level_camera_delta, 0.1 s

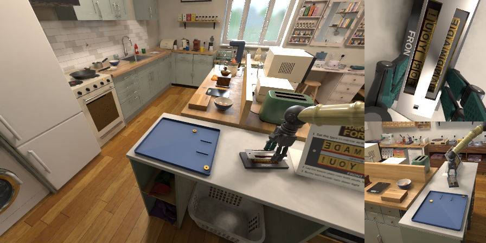R 470 560 496, -6 100 0, 1 0 100, 60. Base. Camera 1507, 0 59 81, 100 0 0

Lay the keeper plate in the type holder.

R500503500500500500490 B500500500
